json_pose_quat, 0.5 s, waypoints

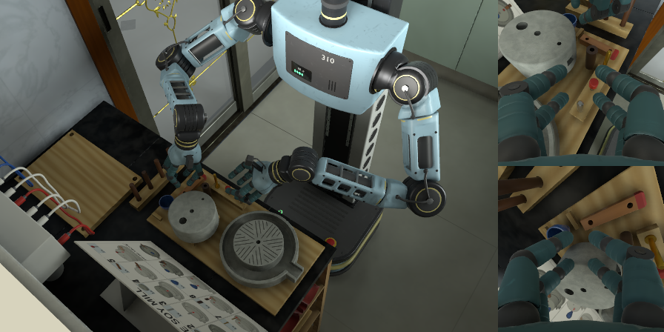R 491 -190 905, 29 -9 -95, -80 52 -29, 16, tips 19 -16 131, 19 16 131, -19 16 131, -19 -16 131. L 427 -49 907, 41 -71 -57, -87 -50 0, 30, tips 19 23 131, 19 -23 131, -19 -23 131, -19 23 131. Base. Camera 891 457 1996, -41 -39 -83, -61 79 -8
{"right": {"position": [0.491, -0.190, 0.905], "rotation": [0.109, -0.475, 0.866, -0.110], "gripper": 0.016, "thumb": [0.019, -0.016, 0.131], "index": [0.019, 0.016, 0.131], "middle": [-0.019, 0.016, 0.131], "ring": [-0.019, -0.016, 0.131]}, "left": {"position": [0.427, -0.049, 0.907], "rotation": [0.231, 0.766, -0.446, 0.400], "gripper": 0.030, "thumb": [0.019, 0.023, 0.131], "index": [0.019, -0.023, 0.131], "middle": [-0.019, -0.023, 0.131], "ring": [-0.019, 0.023, 0.131]}, "base": [0.000, 0.000, 0.000]}

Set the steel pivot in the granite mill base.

{"right": {"thumb": [0.019, -0.015, 0.131]}, "left": {"position": [0.427, -0.047, 0.882], "rotation": [0.232, 0.765, -0.450, 0.399]}}
